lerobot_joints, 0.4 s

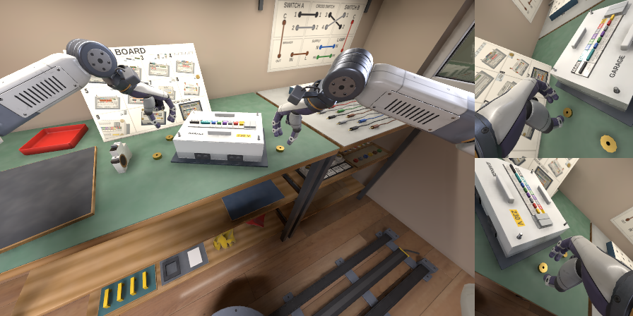R joints 105 52 -84 110 84 -72 35, 546 -165 63, 0 0 -100, 90 43 0, 37, tips 15 21 124, 24 73 125, 7 73 125, -10 40 66, -21 39 60. L joints 104 50 -84 85 97 -70 1, 630 228 78, 0 0 -100, -81 59 0, 36, tips 15 -22 124, 23 -72 125, 6 -73 125, -10 -41 66, -21 -39 59. Torso joints 469. Base. Head -2 41. Camera 134 -3 338, 75 -3 -66, -4 -100 0
{"right_j1.pos": 105.0, "right_j2.pos": 52.4, "right_j3.pos": -84.1, "right_j4.pos": 110.1, "right_j5.pos": 84.0, "right_j6.pos": -72.4, "right_j7.pos": 35.2, "right_grip.pos": 39, "right_thumb_x.pos": 15.2, "right_thumb_y.pos": 20.7, "right_thumb_z.pos": 124.1, "right_index_x.pos": 23.9, "right_index_y.pos": 73.0, "right_index_z.pos": 125.4, "right_middle_x.pos": 6.6, "right_middle_y.pos": 73.2, "right_middle_z.pos": 124.9, "right_ring_x.pos": -9.6, "right_ring_y.pos": 39.8, "right_ring_z.pos": 66.1, "right_little_x.pos": -21.4, "right_little_y.pos": 39.0, "right_little_z.pos": 59.8, "left_j1.pos": 103.7, "left_j2.pos": 49.5, "left_j3.pos": -84.1, "left_j4.pos": 85.2, "left_j5.pos": 96.8, "left_j6.pos": -69.9, "left_j7.pos": 1.4, "left_grip.pos": 38, "left_thumb_x.pos": 15.2, "left_thumb_y.pos": -21.6, "left_thumb_z.pos": 124.2, "left_index_x.pos": 23.3, "left_index_y.pos": -72.2, "left_index_z.pos": 125.2, "left_middle_x.pos": 6.4, "left_middle_y.pos": -72.9, "left_middle_z.pos": 124.6, "left_ring_x.pos": -9.8, "left_ring_y.pos": -40.7, "left_ring_z.pos": 65.7, "left_little_x.pos": -21.3, "left_little_y.pos": -39.0, "left_little_z.pos": 59.0, "t1.pos": 468.7, "forward.pos": 0.0, "left.pos": 0.0, "turn_left.pos": 0.0, "pan.pos": -2.1, "tilt.pos": 41.2}

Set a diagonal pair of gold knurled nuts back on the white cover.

{"right_j1.pos": 104.9, "right_j2.pos": 52.4, "right_j3.pos": -84.1, "right_j4.pos": 110.2, "right_j5.pos": 83.9, "right_j6.pos": -72.4, "right_j7.pos": 35.1, "right_grip.pos": 39, "right_thumb_x.pos": 15.3, "right_thumb_y.pos": 20.5, "right_thumb_z.pos": 124.1, "right_index_x.pos": 23.9, "right_index_y.pos": 73.1, "right_index_z.pos": 125.4, "right_middle_x.pos": 6.6, "right_middle_y.pos": 73.2, "right_middle_z.pos": 124.8, "right_ring_x.pos": -9.6, "right_ring_y.pos": 40.2, "right_ring_z.pos": 65.5, "right_little_x.pos": -20.8, "right_little_y.pos": 39.4, "right_little_z.pos": 59.3, "left_j1.pos": 103.3, "left_j2.pos": 50.1, "left_j3.pos": -86.2, "left_j4.pos": 85.7, "left_j5.pos": 98.1, "left_j6.pos": -67.5, "left_j7.pos": -0.7, "left_grip.pos": 40, "left_thumb_x.pos": 15.2, "left_thumb_y.pos": -19.5, "left_thumb_z.pos": 124.3, "left_index_x.pos": 23.3, "left_index_y.pos": -73.6, "left_index_z.pos": 125.4, "left_middle_x.pos": 6.0, "left_middle_y.pos": -73.4, "left_middle_z.pos": 125.7, "left_ring_x.pos": -9.8, "left_ring_y.pos": -40.9, "left_ring_z.pos": 66.2, "left_little_x.pos": -21.1, "left_little_y.pos": -39.0, "left_little_z.pos": 60.4, "t1.pos": 467.6, "forward.pos": 0.0, "left.pos": 0.0, "turn_left.pos": 0.0, "pan.pos": -2.0, "tilt.pos": 41.2}
